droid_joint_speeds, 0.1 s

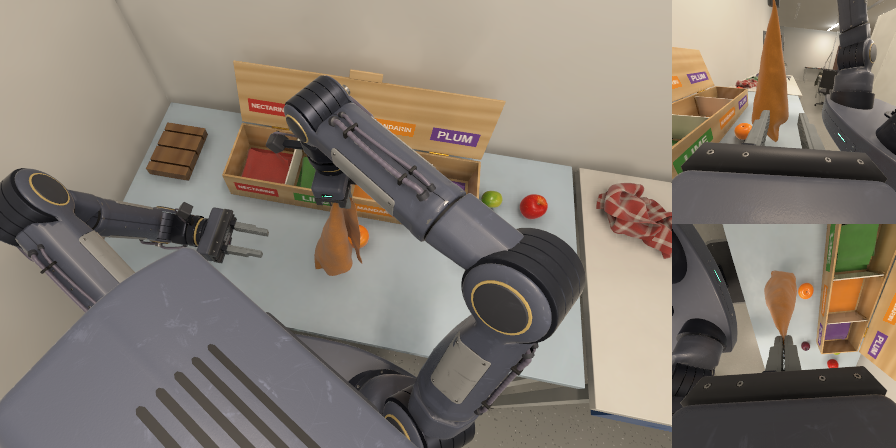R joints -35 28 16 81 -26 96 143, 379 -7 378, 0 -17 -98, 100 -1 0, 2. L joints 46 43 10 114 45 81 22, 342 172 190, 0 -100 0, -100 0 0, 40. Torso joints 566. Base. Camera 37 -58 1003, 42 8 -90, 19 -98 0

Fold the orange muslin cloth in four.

[-0.10, 0.15, 0.00, -0.14, 0.00, 0.03, 0.09, 1.00, 0.00, 0.00, 0.00, 0.00, 0.00, 0.00, 0.00, 0.63, 0.000, 0.000, 0.000, 0.00]
